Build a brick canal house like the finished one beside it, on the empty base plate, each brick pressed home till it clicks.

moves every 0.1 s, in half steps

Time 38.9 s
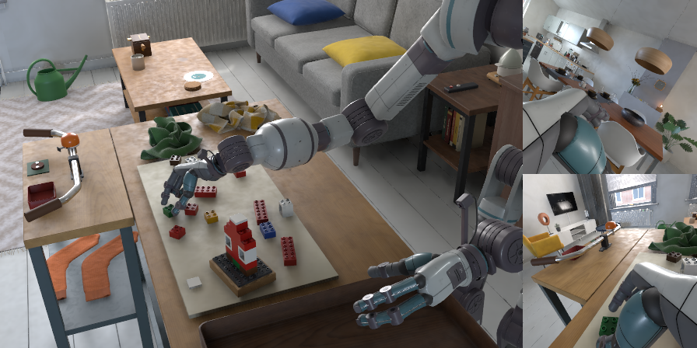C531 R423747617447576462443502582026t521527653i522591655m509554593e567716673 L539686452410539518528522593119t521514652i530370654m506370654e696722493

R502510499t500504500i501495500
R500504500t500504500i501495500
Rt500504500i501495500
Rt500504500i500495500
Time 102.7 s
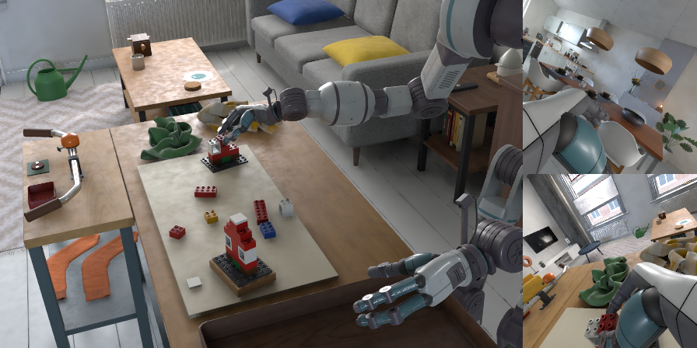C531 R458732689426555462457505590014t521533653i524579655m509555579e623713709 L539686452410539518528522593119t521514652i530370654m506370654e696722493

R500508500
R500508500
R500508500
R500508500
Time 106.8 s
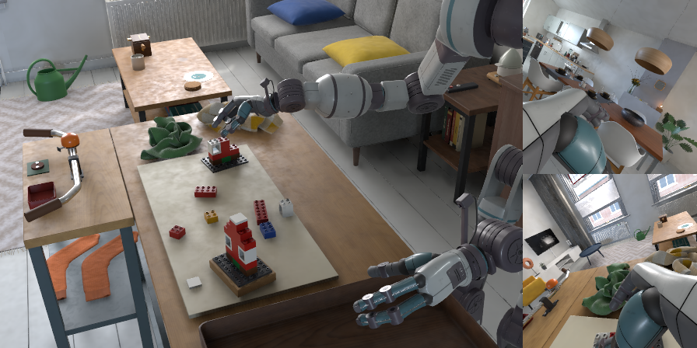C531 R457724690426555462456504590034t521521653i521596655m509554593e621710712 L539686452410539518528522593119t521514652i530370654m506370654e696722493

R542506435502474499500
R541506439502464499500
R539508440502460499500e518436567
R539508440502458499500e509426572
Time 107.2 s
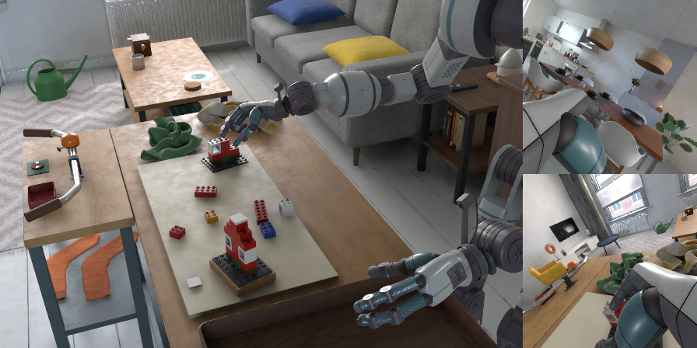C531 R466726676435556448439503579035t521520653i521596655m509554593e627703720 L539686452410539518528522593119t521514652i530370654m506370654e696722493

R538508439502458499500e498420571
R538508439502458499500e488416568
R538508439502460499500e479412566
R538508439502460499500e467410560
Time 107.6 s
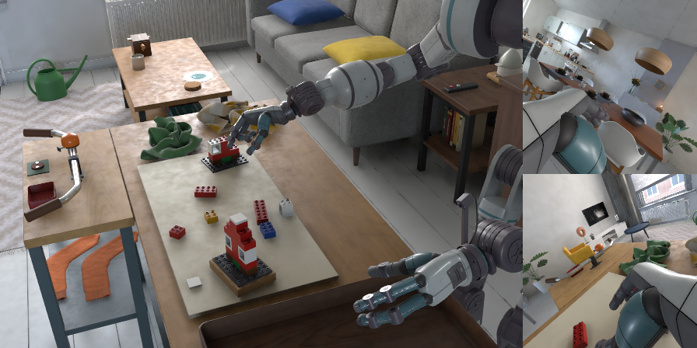C531 R475728663452558434420502559035t521520653i521596655m509554593e625688733 L539686452410539518528522593119t521514652i530370654m506370654e696722493

R538506436502458499500e456406556
R537508437502458499500e441402551
R538510436502460499500e434400546
R535506435502460499500e421400536
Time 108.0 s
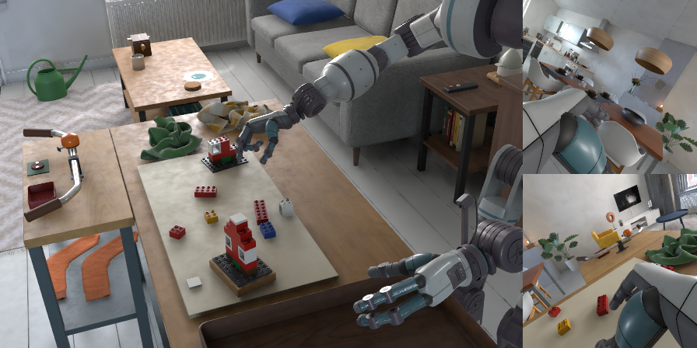C531 R483729649472559424407501536035t521520653i521596655m509554593e616670743 L539686452410539518528522593119t521514652i530370654m506370654e696722493

R537508434503460497500
R536508433502458499500
R536508433502458499500
R536508433502460499500
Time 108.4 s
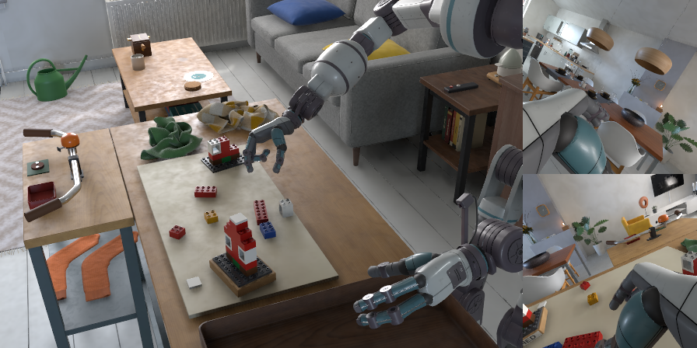C531 R492731636494560420400502509035t521520653i521596655m509554593e598653747 L539686452410539518528522593119t521514652i530370654m506370654e696722493

R534508431503460497500
R536508430503462497500
R536508430502464499500
R535512435502474499500
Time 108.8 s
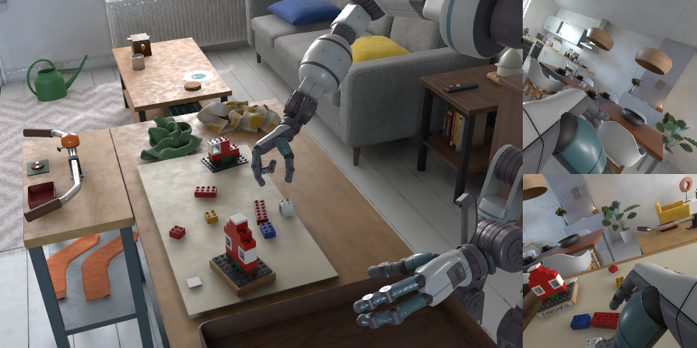C531 R500733622515561423402503483035t521520653i521596655m509554593e578639743 L539686452410539518528522593119t521514652i530370654m506370654e696722493

R533514445502486499500
R526516459
R517520476
R508518488
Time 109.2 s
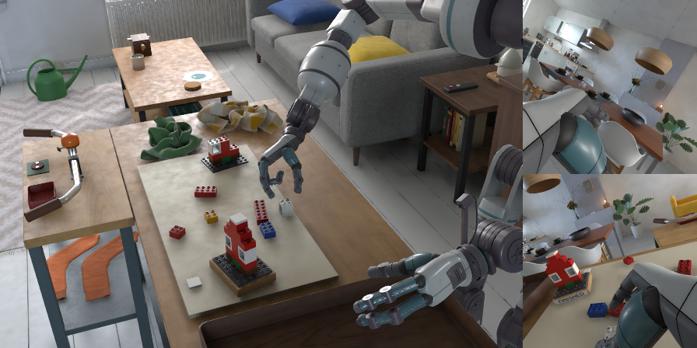C531 R505736613520562424403504477035t521520653i521596655m509554593e574643740 L539686452410539518528522593119t521514652i530370654m506370654e696722493

hold
hold
hold
hold
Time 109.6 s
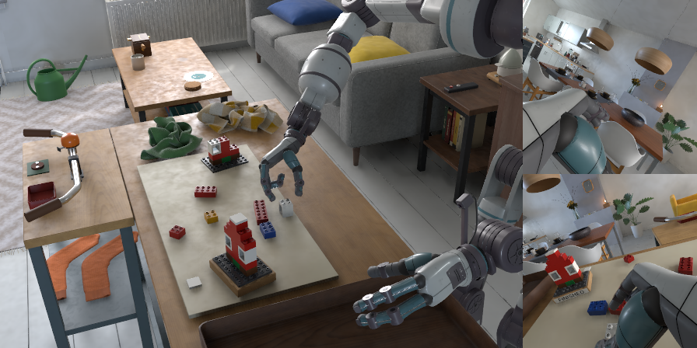C531 R505737612520562424403504477035t521520653i521596655m509554593e574645740 L539686452410539518528522593119t521514652i530370654m506370654e696722493

R501514502t500502500i500498500
R502526499t500506500i500495500
R502532499i500495500
R500528500t500505500i500494500
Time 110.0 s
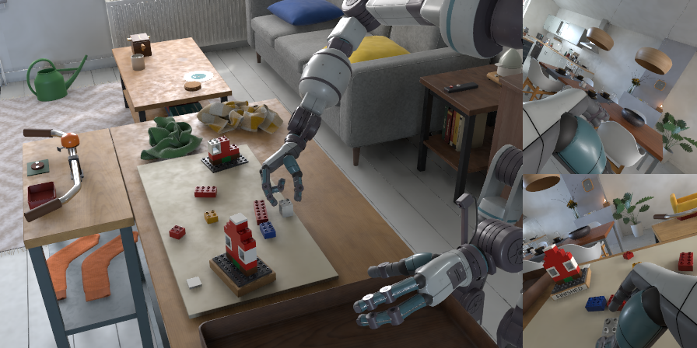C531 R506741612520562424403504477029t521524653i522592655m509554593e575648739 L539686452410539518528522593119t521514652i530370654m506370654e696722493

R501520502t500504500i501494500
R500510500t500504500i501494500
R500504500t500504500i501494500
Rt500504500i500494500
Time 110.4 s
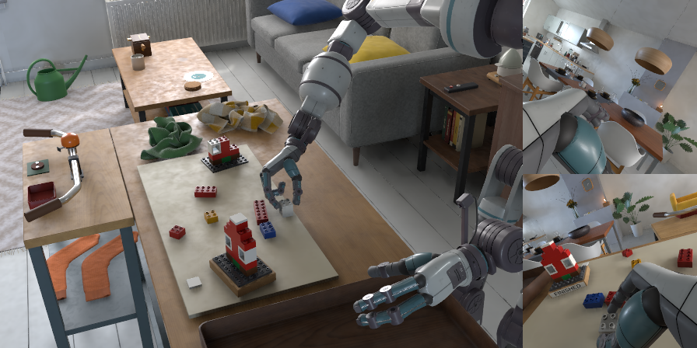C531 R506744612520562424403504477020t521529653i523585655m509554593e575650739 L539686452410539518528522593119t521514652i530370654m506370654e696722493

Rt500504500i500495500
Rt500505500i501494500
Rt500505500i501494500
Rt500502499i500497499
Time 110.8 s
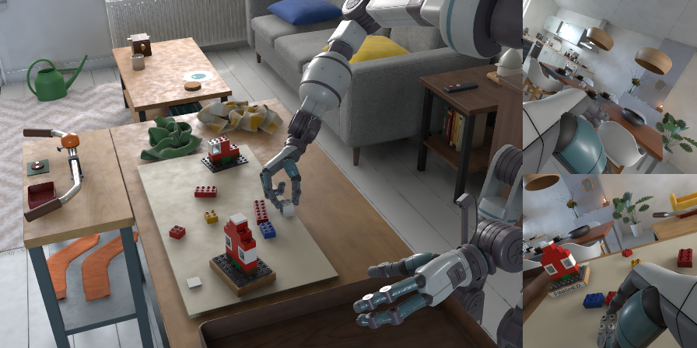C531 R506744612520562424403504477015t521532654i523581655m509554593e575650739 L539686452410539518528522593119t521514652i530370654m506370654e696722493

Rt501506498i501493498m500500498
Rt501511497i502489497m500499496
Rt501513497i502489497
Ri502488497m500500496
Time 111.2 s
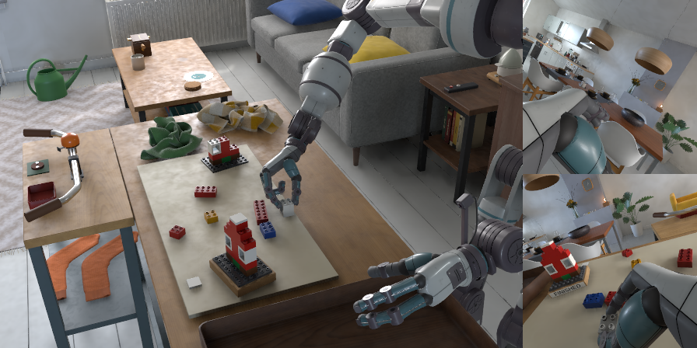C531 R506744612520562424403504477014t521533653i524580655m509554589e575650739 L539686452410539518528522593119t521514652i530370654m506370654e696722493

Rm500500496
Rm500500496
Ri501489497m500500496
R498492501
R497480505m500500496
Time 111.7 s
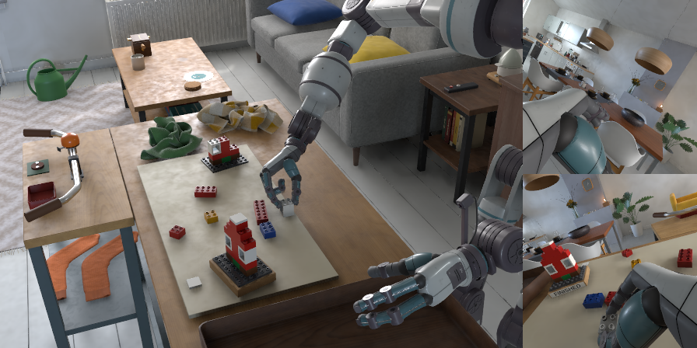C531 R506744612520562424403504477014t521533653i523579655m509554584e575650739 L539686452410539518528522593119t521514652i530370654m506370654e696722493

R491470520500502500500
R482468545500506500500m500500496
R475474564500516500500
R473482571500528500500m500501498
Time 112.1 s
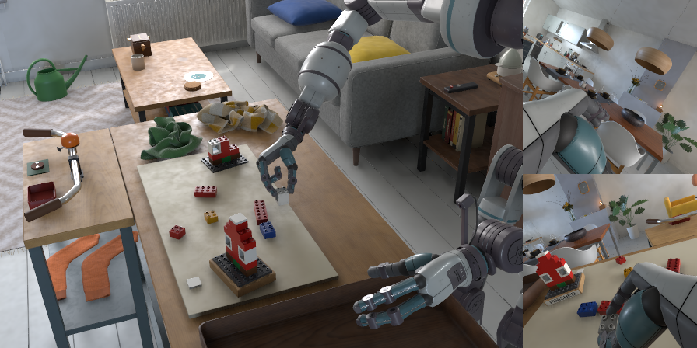C531 R502738620517562423402503482014t521533653i523579655m509554580e578643742 L539686452410539518528522593119t521514652i530370654m506370654e696722493

R475488571498536501500
R477490570498540501500
R476492569500540500500e618576513
R473492565500540500500e607578499
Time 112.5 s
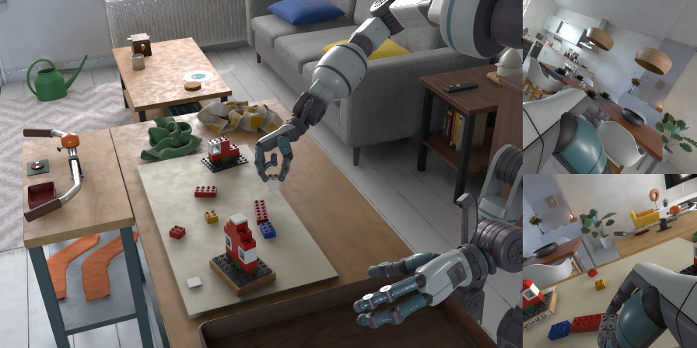C531 R496736634496562421400504508014t521533653i523579655m509555579e601656746 L539686452410539518528522593119t521514652i530370654m506370654e696722493

R472490564500540500500
R473494565500540500500
R475488564500540500500
R475490564500540500500
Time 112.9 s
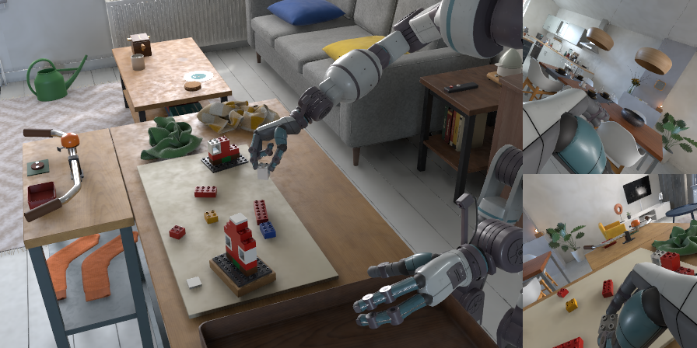C531 R490734646478562424405504531014t521533653i523579655m509555579e619671743 L539686452410539518528522593119t521514652i530370654m506370654e696722493

R473492563501540502500
R472492561501538502500e561584451
R471492562500540500500e545578448
R471490562500540500500
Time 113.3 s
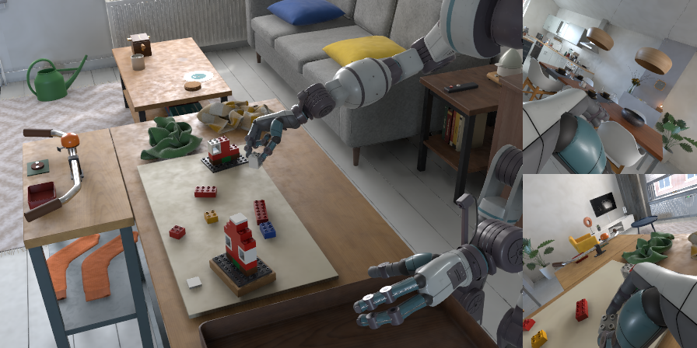C531 R484732661456562435419504558014t521533653i523579655m509555579e632687734 L539686452410539518528522593119t521514652i530370654m506370654e696722493

R471490562500540500500
R471492559501540502500
R471490559501540502500e504568438
R470492558503540500500
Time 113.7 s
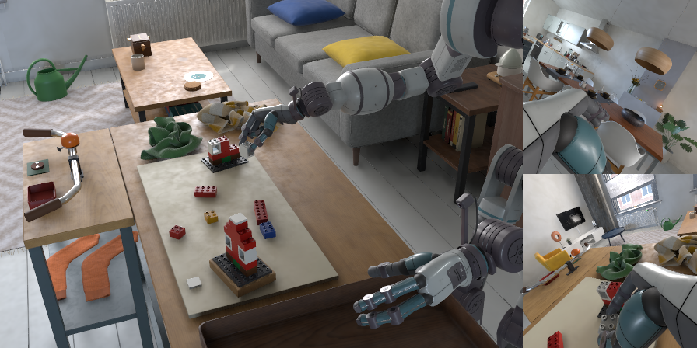C531 R478730675440561449437504578014t521533653i523579655m509555579e635701722 L539686452410539518528522593119t521514652i530370654m506370654e696722493

R467490560502538499500
R467492560500536500500
R467494558501526502500e473526470
R469500554501514502500e476504496
